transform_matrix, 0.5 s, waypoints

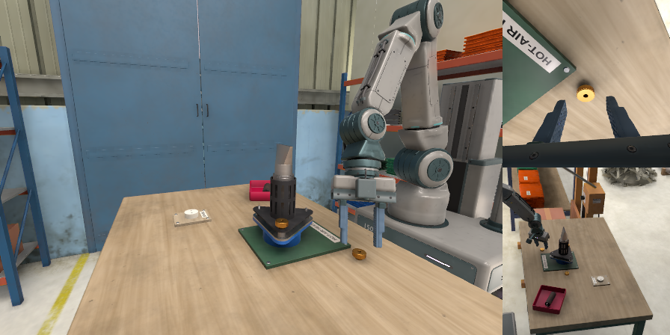R 433 122 41, 21 27 -94, -80 60 0, 50. Camera 797 420 270, -39 -90 -20, -91 40 0
matrix: -0.567 -0.796 0.209 0.433 -0.748 0.605 0.273 0.122 -0.344 -0.002 -0.939 0.041; gripper: 0.050

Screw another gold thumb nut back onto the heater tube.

matrix: -0.567 -0.796 0.209 0.433 -0.748 0.605 0.273 0.122 -0.344 -0.002 -0.939 0.020
